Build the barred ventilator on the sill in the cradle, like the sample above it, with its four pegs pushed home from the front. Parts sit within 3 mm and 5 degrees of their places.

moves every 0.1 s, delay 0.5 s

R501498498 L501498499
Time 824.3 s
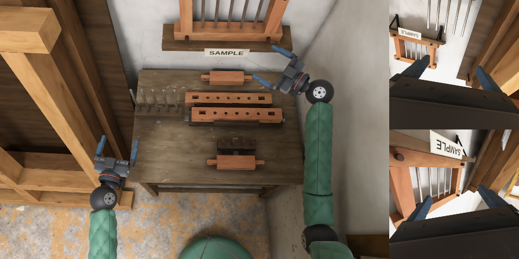C570 R564711394421507561444533424110e610755245 L437741333515507599401500515110e441745153

hold
R503499498 B500501500
R504499498 L500499498 B501502501
R505499497 L500499498 B501503502
R506499496 B501503502
R509498495500501500500 B501504502
R510498495 B502505503
R511498495 B502506503
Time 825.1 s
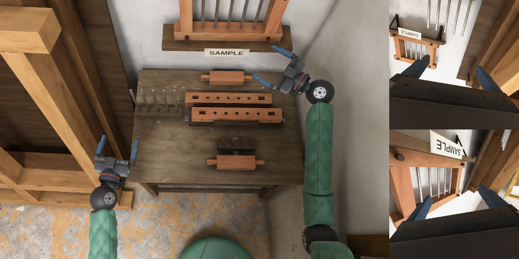C570 R564711394421507561445533424110e610756245 L437741333515507599401500515110e441745153

R512498495 B502507504
R514498494500501500500 B502508504
R515498493 B502509504
R516498493501501500500 B503509505
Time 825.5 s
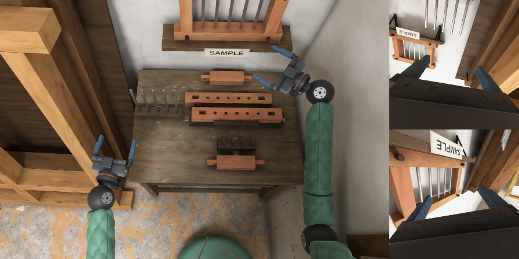C570 R564711394421507561444533424110e610756245 L434741333514507599401500514110e439745153

R517498492 B503510506
R518499492500501500500 B503511506
R520499491500502500500 B503512506
R521499491 B504512506
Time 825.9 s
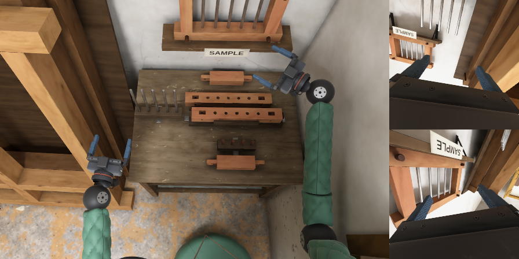C570 R564711394421507561445533424110e609757245 L429741334513507599401500513110e437745154

R522499491500501501500 B504512506
R522498491500501501500 B504513507
R524498490500502500500 B504514507
R524498490 B504514507
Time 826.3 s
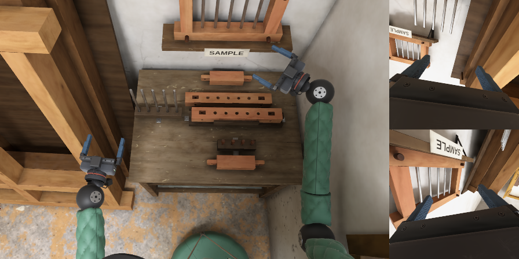C570 R564711394421507561445534424110e608758246 L423741334511507599401500511110e433745155

R524499489500501500500 B504514508
R525499489500502500500 B504515508
R526498489 B504515508
R527498489500501500500 B505516508
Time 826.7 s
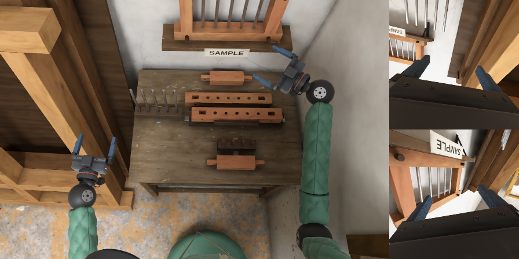C570 R564711394421507561444533424110e606759246 L414741335509507599400500509110e428745156

R528499489500502500500 B505516508
R526499489 B504516508
R527498489501502501500e508501490 B504516509
R528498488e508501490 B505516509
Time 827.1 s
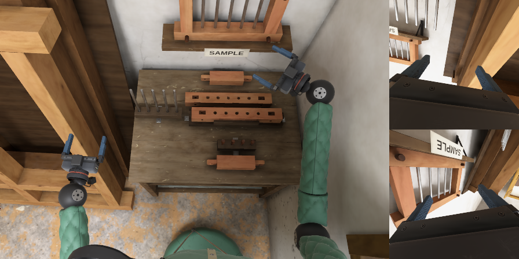C570 R564711394421507561444533424110e605759246 L405741335507507600400500507110e423745157

R527499488500502500500e511501490 B505516509
R528499489e512500491 B505517508
R528499489500501500500 B505517508
R528499489500502500500 B505516509
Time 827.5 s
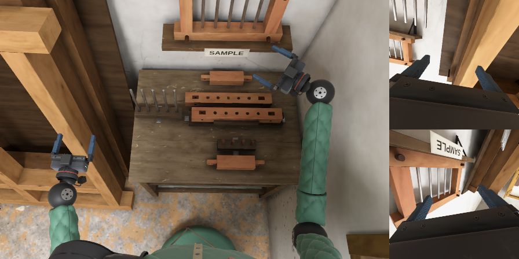C570 R564711394421507561444533424110e602760247 L395741336504507600400500504110e418745157

R527499489500502500500 B505516509
R528498488500502500500 B505517509
R526498489 B504516508
R526499489500501500500 B504515508
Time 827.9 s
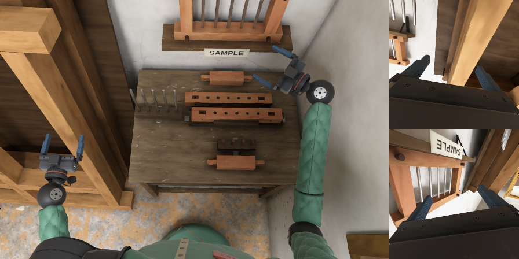C570 R565711394421507561445533424110e599760247 L384741336502507600400500502110e412745159

R526499488500502500500 B505515508
R525499489 B505515508
R524499491500501500500 B504515508
R524499491500502500500 B504515507
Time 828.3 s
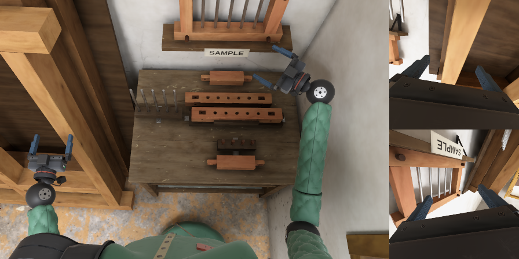C570 R564711394421507561444533424110e597760248 L374741336499507600400500499110e406745159

R522498490e505500492 B504514507
R521498490501501500500 B504513507
R520498491501501500500 B503512507
R521499492500501500500 B503512506
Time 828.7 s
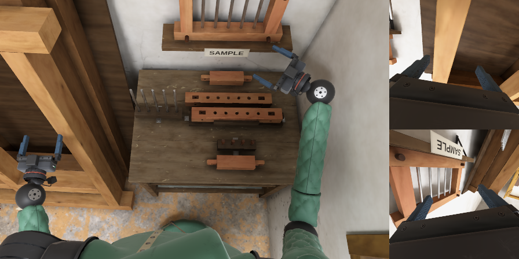C570 R564711395421507561445533424110e594759248 L364741335496507600400499496110e401745159

R519499492500501500500 B504511506
R517499492500502500500 B503510506
R516499493 B503510505
R515498493 B503510505
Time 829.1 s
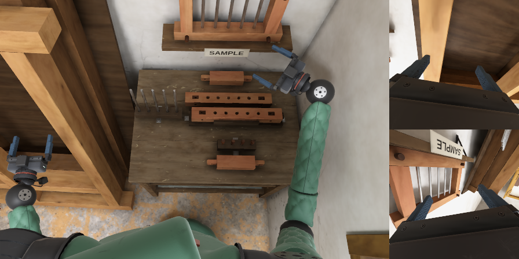C570 R564711394421507561445534424110e591759248 L356741335494507600400500494110e397745160

R513498494500501500500 B502509504
R512499494 B502507504
R511499494 B502506504
R511499495 B502506503
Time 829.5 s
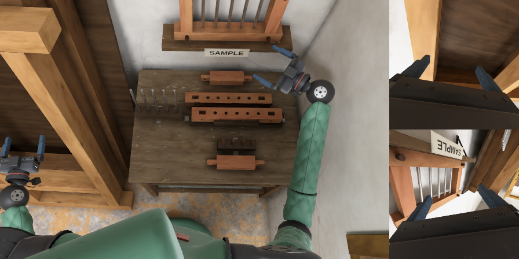C570 R564711394421507561444533424110e589759248 L350741334493507599400499493110e393745160

R509498496500501500500 B502506502
R507498497 B501505502
R504499497 B501503502
R503498496 B501502502
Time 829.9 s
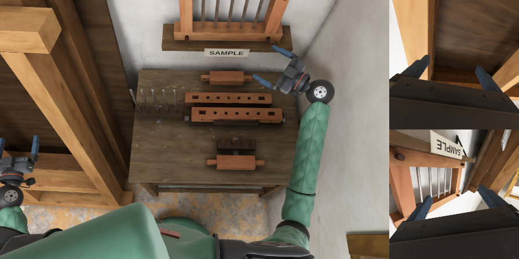C570 R564711394421507561445533424110e587758248 L345741333491507599400500491110e390745160

R503498497 B501502501
hold
R500499499
hold
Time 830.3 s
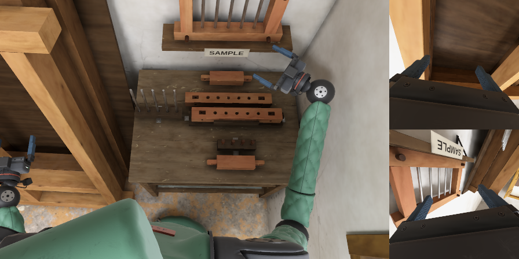C570 R564711394421507561445533424110e586758248 L342741333490507599400500491110e389745160

hold
R498506495501503495500
R497516490502506489500
R495528483502510482500
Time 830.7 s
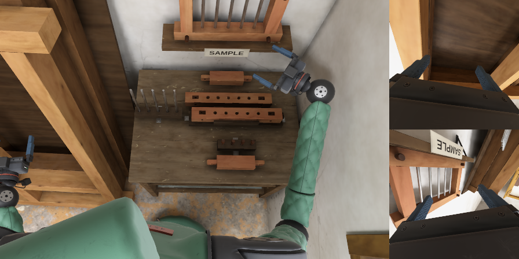C570 R564711395421507561445533424110e586757248 L341741333490507599400499490110e388745160

R494537478502513476500
R494542475502514472500e495503453
R494544474501514470465e487504455
R493545473499513470500e481505458
R494546471498513469500
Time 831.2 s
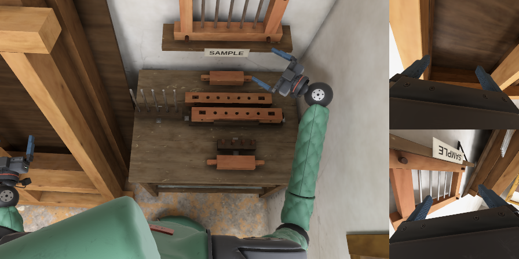C570 R564716392426515566444541428110e587758239 L341741333490507599400499490110e388745160

R495546470496513468500
R496545469493512469500
R495544468491510470500
R495544466489510470500
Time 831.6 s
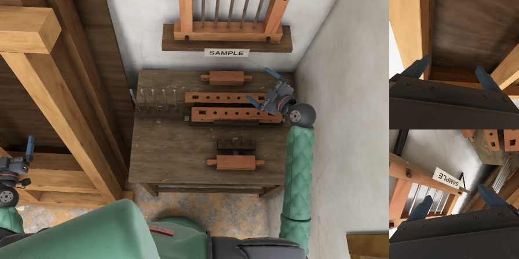C570 R561735381454540579453564440095e582760219 L341741333490507599400499490110e388745160

R494542466486509472500e457504480
R493540466483509474500e464503487
R493538466481508476500
R491535466479508477500
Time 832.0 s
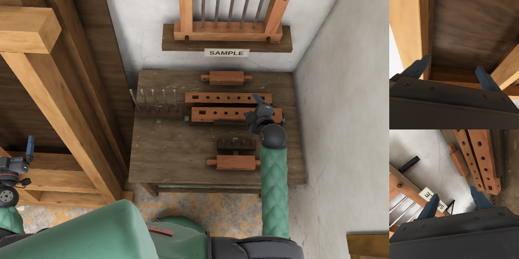C570 R558756368492560580476576440075e564763204 L341741333490507599400499490110e389745161

R490531468478507480500
R489529469476507483500e477504509
R488526470475507485500e480504513
R488524471475506487500e480504515
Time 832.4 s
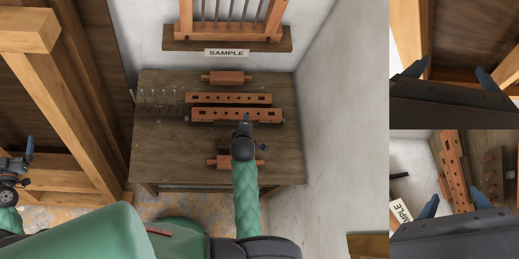C570 R555774353528572563497567426075e548764197 L341741333490507599400500490110e389745161

R489522473476506489500
R491519478480505492500e473502512
R495517485485504495500e477501508
R499516490491502497500e488501505
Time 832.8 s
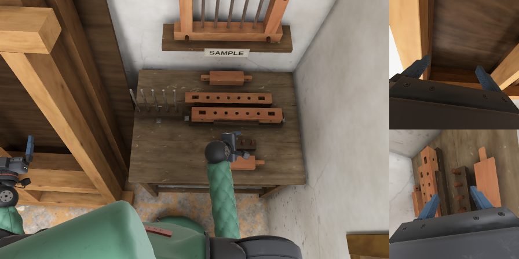C570 R550788340555577534504538407075e537765199 L341742333490507599400500490110e389745161

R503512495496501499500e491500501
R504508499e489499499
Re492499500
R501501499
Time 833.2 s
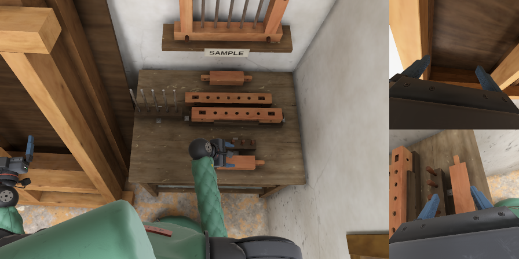C570 R545797329568574504500505400075e527766204 L341741333490507599400500490110e389745161

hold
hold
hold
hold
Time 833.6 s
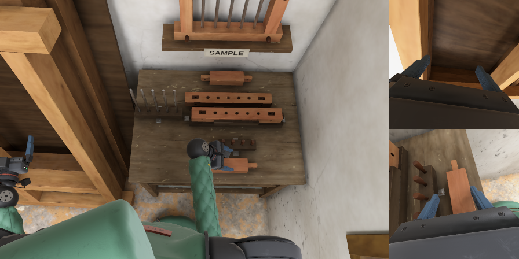C570 R545802328569572499499500400075e523766204 L341741333490507599400500490110e389745161

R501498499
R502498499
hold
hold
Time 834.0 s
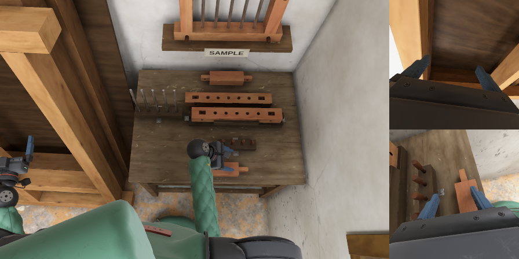C570 R545802328569572499498500400075e523766204 L341741333490507599400500490110e389745161

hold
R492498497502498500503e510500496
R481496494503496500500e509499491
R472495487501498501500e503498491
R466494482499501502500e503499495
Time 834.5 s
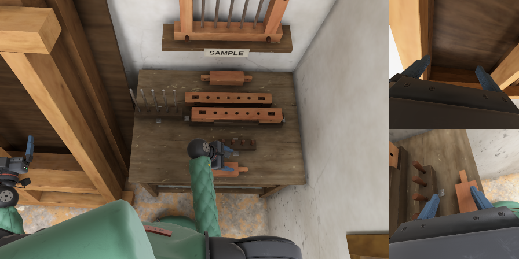C570 R546802328569572499499500400075e523766204 L341741333490507599400500490110e389745161

R470497483498502502500e500499497
R481504487499502502500e494499496
R495513492e496499496
R506520497e502500498
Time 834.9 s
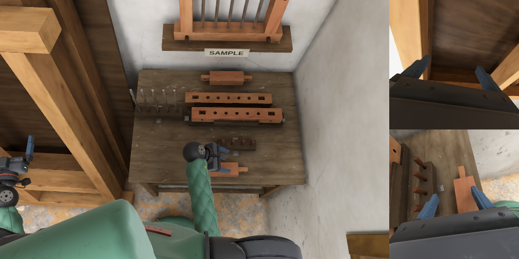C570 R538801325569573503502502400078e526765201 L341741333490507599400500490110e389745161

R511522499e504500500
R510519499e504500500
R507513499e503500500
R504508499e501500501
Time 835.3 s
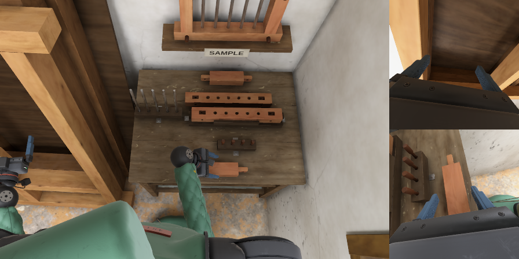C570 R529804320567574500499501400078e525765199 L341742333490507599400500490110e389746161

Re500500501
hold
hold
hold
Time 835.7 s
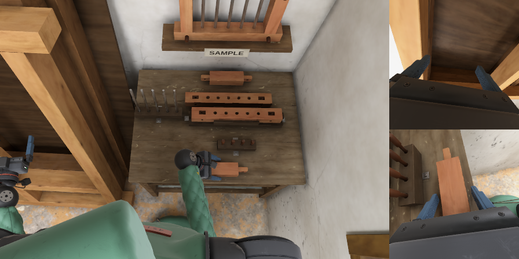C570 R532811320567574500499500400078e527765199 L341741333490507599400500490110e389746161

R501499499500500500460
R501499499500500500460
R501499499500500500460
R501499500500500500460
R501499499500500501460
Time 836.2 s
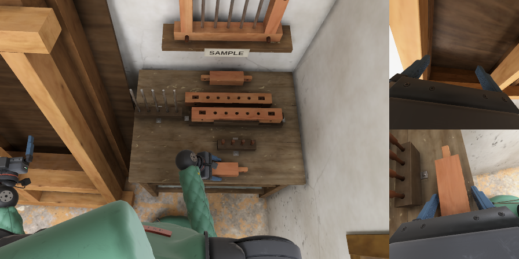C570 R533812320567574500499501400078e528765198 L341741333490507599400500490110e389745161

R501499499500500501490
R501500499500500500490
R501500499500500500490
hold
hold
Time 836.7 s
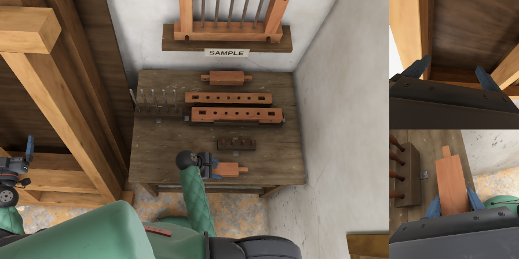C570 R533812320567574500499500400056e528765198 L341741333490507599400500490110e389745161

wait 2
R501490500
R501480501499499500500
R504468506493494499500e493500506
R508459511487487498500e490502511
R511455516482482498500e495504518
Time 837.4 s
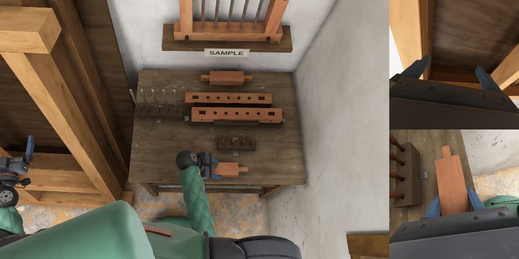C570 R533812320567574500499500400056e528765198 L341741333490507599400500490110e389746161

R514459519479479497500e496505522
R516463521478478496500e492504524
R516466521477478497500e494504525
R517470520477478497500e490502524
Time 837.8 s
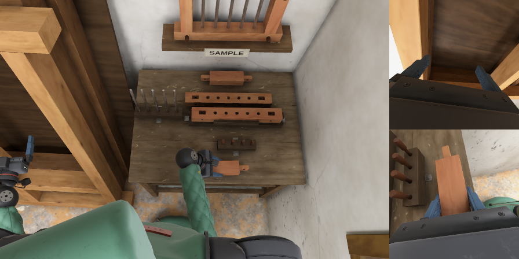C570 R534802322567574499507493400056e525765201 L341741333490507599400500490110e389745161

R518472520477478497500e480501522
R519475520477478498500e478500523
R520477521476478498500e489501525
R522480521476478498500e496501527
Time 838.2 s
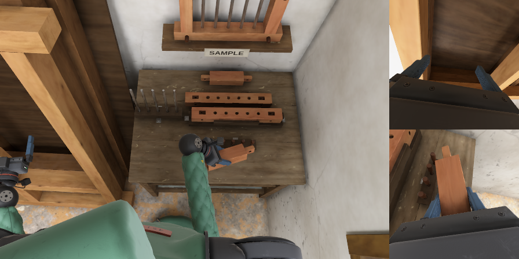C570 R540785330570571498536462415056e524767211 L341741333490507599400500490110e389745161

R523483521476478499500e498501526
R525484522476478499500e502501527
R525486522476478499500e500500528
R525487522476478500500e500500528
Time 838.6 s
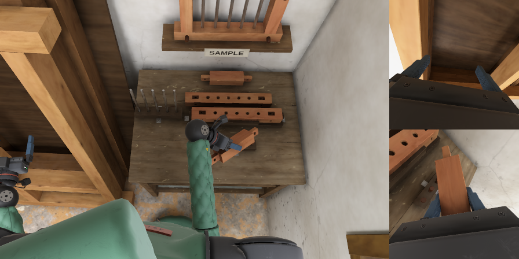C570 R548774340573568497558436450056e517767221 L341741333490507599400500490110e389745161

R525487522476479500500e499499528
R525488522476478500500e505499528
R525489523476478500500e506499528
R526489523477478500500e509498528
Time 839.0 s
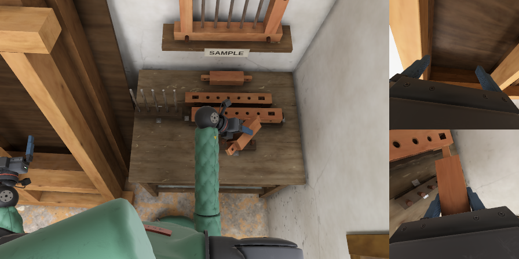C570 R559767349575567497566425498056e517768233 L341741333490507599400500490110e389745160

R526489524476478501500e508497529
R526490523476478500500e511497528
R526491523476478500500e509496528
R525493523477478501500e510496527
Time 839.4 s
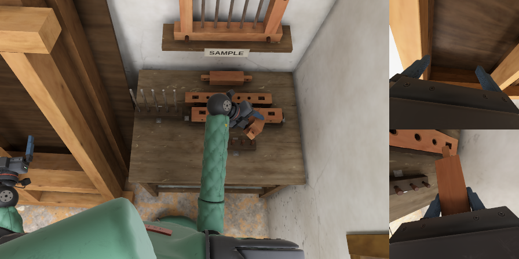C570 R570763360575566497560434546056e519768244 L341742333490507599400500490110e389745160

R525495524477478501500e523496525
R524499521479480500500e532497520
R521504518482483500500
R514509511488488500500
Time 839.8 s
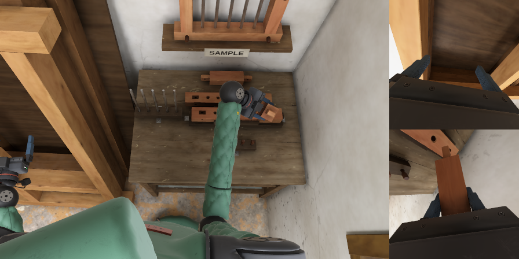C570 R581759370575566497539459583056e523766256 L341741333490507599400500490110e388745160

R507511505494493500500
R502510501
R500506499
R500502499500500500500
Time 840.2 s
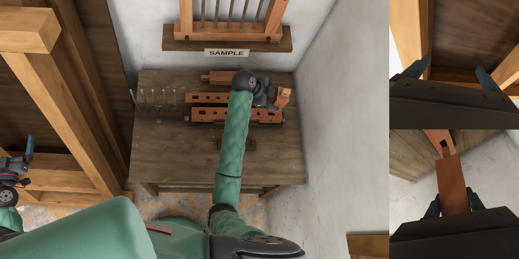C570 R592759380574567498511491599056e535765265 L341741333490507599400500490110e388745160

hold
hold
hold
R501503499
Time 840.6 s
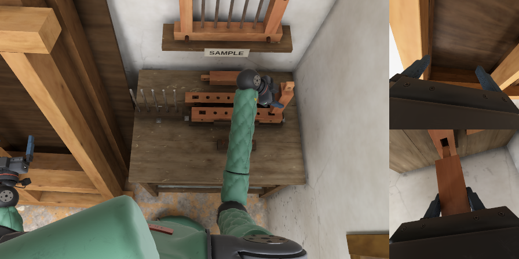C570 R594764383574567499502500600056e538765264 L341741333490507599400500490110e388745160

R501507499
R500508499
R500508499
R500511499
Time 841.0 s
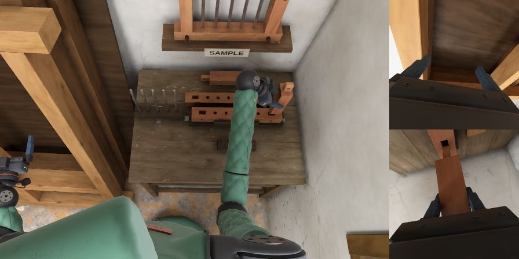C570 R594764383574567499502500600056e538765264 L341741333490507599400500490110e388745160

R501514499
R501518499
R501517499
R501514499
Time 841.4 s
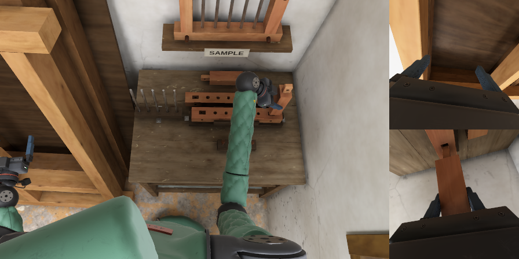C570 R594768383574567499502500600056e537765263 L341741333490507599400500490110e388745160

R501509499
R500504499
hold
hold
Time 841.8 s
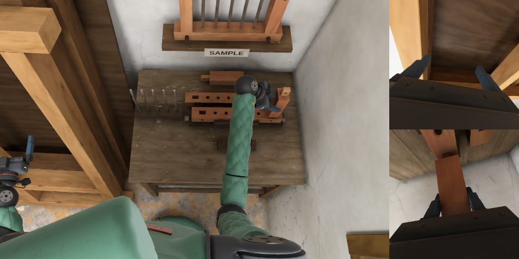C570 R594776383574567499502500600056e537766262 L341741333490507599400500490110e388745160

R501499499500500501500
hold
R501500499500500500522
hold
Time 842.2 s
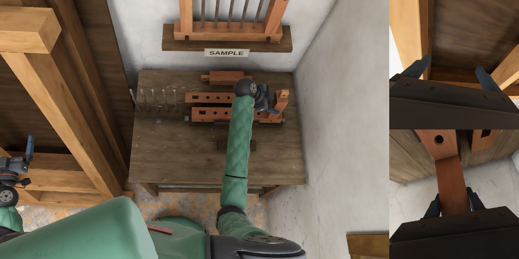C570 R594779383575567499502500600056e537766261 L341741333490507599400500490110e388745160

hold
hold
hold
hold
